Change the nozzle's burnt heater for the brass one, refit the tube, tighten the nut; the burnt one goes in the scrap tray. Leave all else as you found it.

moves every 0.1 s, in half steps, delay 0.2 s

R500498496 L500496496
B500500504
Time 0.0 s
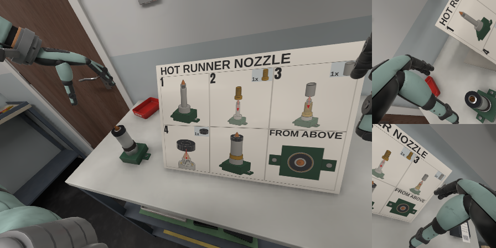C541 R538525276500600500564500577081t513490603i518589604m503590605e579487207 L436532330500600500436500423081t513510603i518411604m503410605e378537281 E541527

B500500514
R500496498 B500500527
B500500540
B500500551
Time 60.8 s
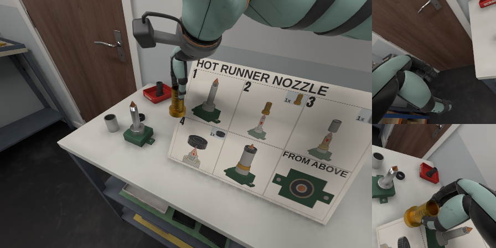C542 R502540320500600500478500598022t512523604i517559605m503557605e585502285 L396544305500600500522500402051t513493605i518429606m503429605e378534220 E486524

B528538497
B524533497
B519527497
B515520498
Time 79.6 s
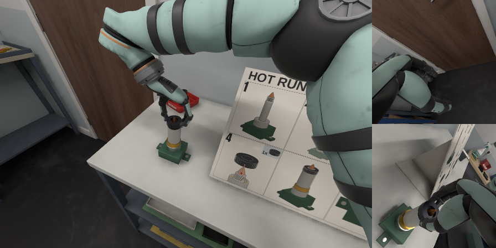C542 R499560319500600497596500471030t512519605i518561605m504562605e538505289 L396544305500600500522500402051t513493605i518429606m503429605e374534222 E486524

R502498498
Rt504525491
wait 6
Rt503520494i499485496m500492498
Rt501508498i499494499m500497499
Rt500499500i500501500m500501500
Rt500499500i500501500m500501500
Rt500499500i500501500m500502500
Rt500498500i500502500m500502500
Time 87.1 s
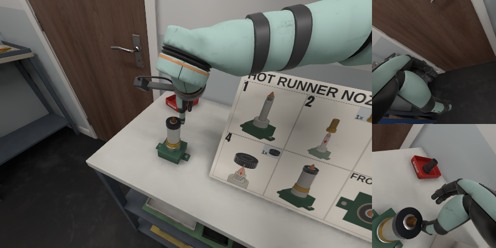C542 R505562325499600500521500598049t509514604i517576606m503575605e573501288 L396544305500600500522500402051t513493605i518429606m503429605e374534221 E486524

R465498518500482500500t508494500
R474498531502484502500t511499501
R480498549502484502500t511505502
R489498563500482500500t506510502
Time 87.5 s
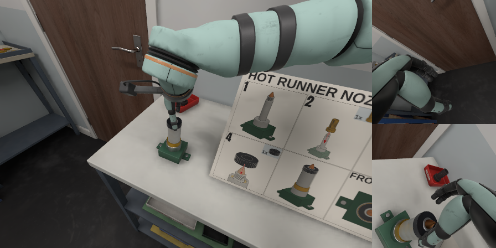C542 R498562325501600499506500600069t503494602i517576606m503575605e569502291 L396544306500600500522500402051t513493605i518429606m503429605e374534222 E486524

R521500551500482500500t501512501
R551498524500482502500t498508501
R560494489502484502500t497504500
R554494463502484500500
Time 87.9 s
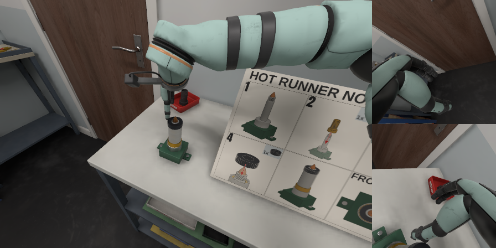C542 R496562335501600499494501600063t516500604i517576606m503575605e570506292 L396544306500600500522500402051t513493605i518429606m503429605e375534222 E486524

R531496446500482500500t499500500
R505498436498482500500
R475498439498484500500
R455498448498484498500
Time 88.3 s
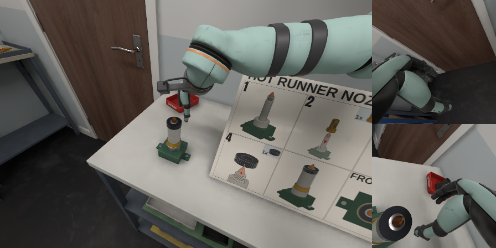C542 R506562330500600501480499598059t513504604i517576606m503575605e584507289 L396544305500600500522500402051t513493605i518429606m503429605e374534222 E486524

R466498468500490498500
R487498489500496500500
hold
R504496498
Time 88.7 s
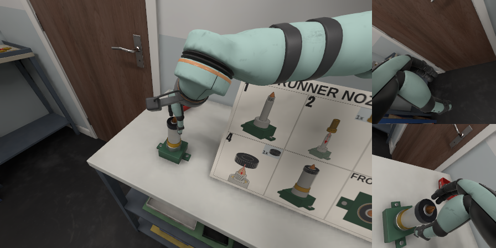C542 R500562319500600500470500595059t513504604i517576606m503575605e582505289 L396544305500600500522500402051t513493605i518429606m503429605e374534222 E486524

R504496498t500502500i500499500m500498500
Rt500508500i500494500m500492500
R502498498500498500500t500512500i500490500m500488500
Rt500512500i500490500m500488500
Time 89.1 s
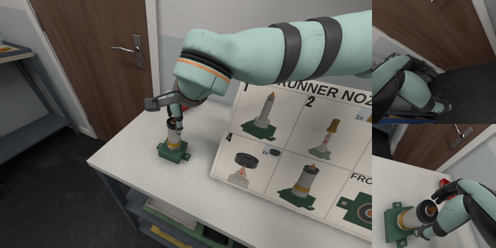C542 R500562319500600500469500595059t513504604i517575606m503575605e581505289 L396544305500600500522500402051t513493605i518429606m503429605e374534222 E486524

R502498496500498500500t500511500i500489500m500488500
Rt500509500i500489500m500495500
R502496498t500497500i500496500m500500499
Rt500508498i500493498m500496498
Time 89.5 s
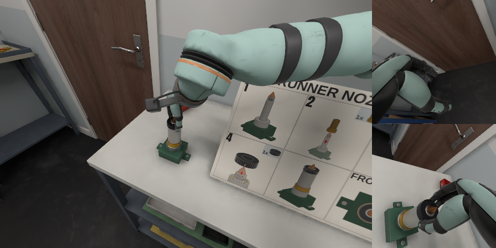C542 R500562319500600500468500595034t513516605i517564606m503561605e582506289 L396544305500600500522500402051t513493605i518429606m503429605e374534222 E486524

R502498498500502502500t501519494i500487496m500492497
Rt502528491i500482494m500490497
R502496496500502500500t502521494i499487496m501493498
Rt502519495i499487497
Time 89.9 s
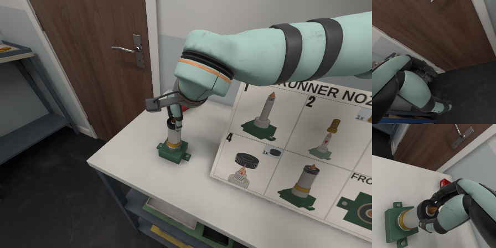C542 R500562319500600500469500595030t513517604i518561605m503560605e582506289 L396544305500600500522500402051t513493605i518429606m503429605e374534222 E486524

Rt502520495i499486497
R502496498t502519495i500487497
Rt503521494i499485496
R502496498500504500500t502519495i499487497
R502496498500528500500
R500496498500556500500
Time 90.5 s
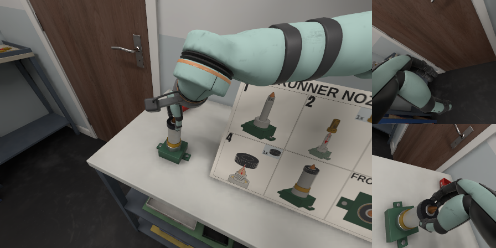C542 R500562319500600500469500595030t513518604i518562605m504560605e581506289 L396544305500600500522500402051t513493605i518429606m503429605e374534222 E486524

R500496498500570500500t503522494i499485496
R502496498502572500500t505525492i499483495m500491497
R502496498502572500500t507527491i499482495m500490497
R502496500500572500500
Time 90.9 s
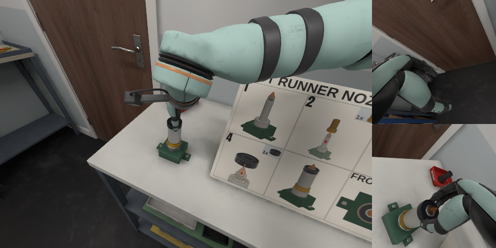C542 R500562319500600499504501600030t510518604i518561605m504560605e573502289 L396544305500600500522500402051t513493605i518429606m503429605e374534222 E486524

R502496500500572500500t510527491
R502496498500570500500t512528491
R502496498500554498500t515527491i497484495
R504496498500536498500t517525492i497486496m500491497
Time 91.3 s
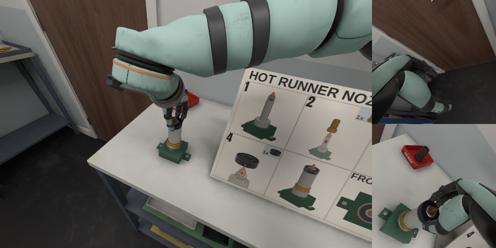C542 R500562319499600500556500583029t505518604i520559605m504560605e559499288 L396544305500600500522500402051t513493605i518429606m503429605e374534222 E486524

R504496496500528500500t519524493i497487496
R502496498500526500500t520522494i497488497m499492498
R504496498500494500500
hold
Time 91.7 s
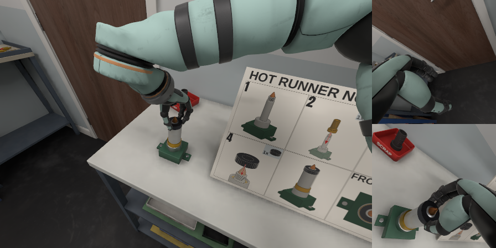C542 R500562319500600500579500562029t503519603i520559605m504560605e552499287 L396544305500600500522500402051t513493605i518429606m503429605e374534222 E486524

hold
R502498500500504500500
hold
Rt512516497i497490498m500495499
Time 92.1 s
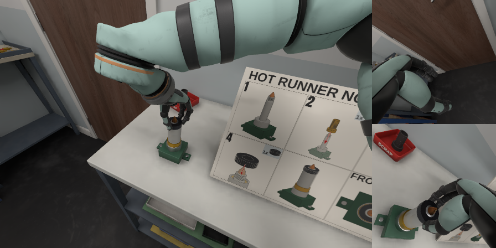C542 R500562319500600500576500565029t506518604i520560605m503559605e552498288 L396544305500600500522500402051t513493605i518429606m503429605e374534222 E486524

R502498500500502500500t504505500i499497500m500499500
Rt500499500i500501500m500501500
R502496498500500500500t501499500i500501500m500501500
Rt502498500i500502500m500502500
Rt502498500i500502500m500503500
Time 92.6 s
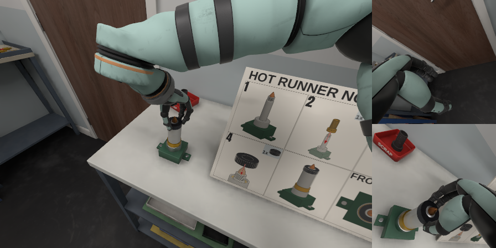C542 R500562319500600500576500565032t504516604i520561606m503560605e552498287 L396544305500600500522500402051t513493605i518429606m503429605e374534222 E486524

R502498498500502502500t503493500i500506500m500506500
R502498498500504502500t506488500i499511500m500511500
R504492498500502500500t506487501i499515500m501515500
R504474498500494500500t504490501
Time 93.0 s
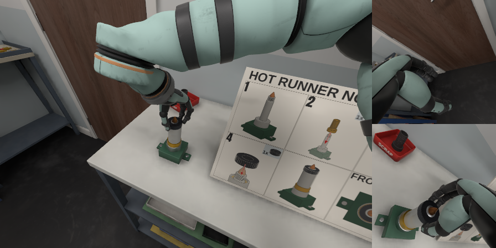C542 R500562319500600500577500564041t507512604i520566606m503565606e552498287 L396544305500600500522500402051t513493605i518429606m503429605e374534222 E486524

R504454498500484500500t502495500i499506499
R510434500500474500500
R522422503500468500500t501500500i499500500
R546428506500466500500
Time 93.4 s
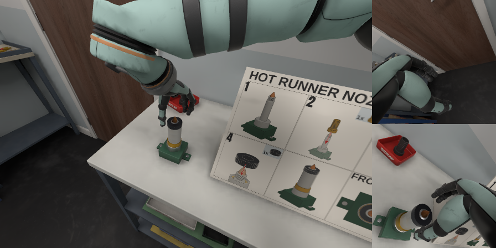C542 R500555319500600500571500570066t512500605i518579605m504578606e554496285 L396544305500600500522500402051t513493605i518429606m503429605e375534222 E486524

R567440511500464500500
R577448512500464500500e593504481
R575456512500468500500e590518490
R559466509500478500500e566518493
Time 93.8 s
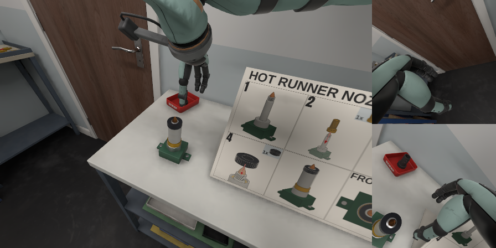C542 R511540321500600500550500587066t512500605i518579606m504579605e569490280 L396544305500600500522500402051t513493605i518429606m503429605e374534222 E486524

R538476504500486498500e538512494
R518488501e516506497
R506496500500498500500
hold
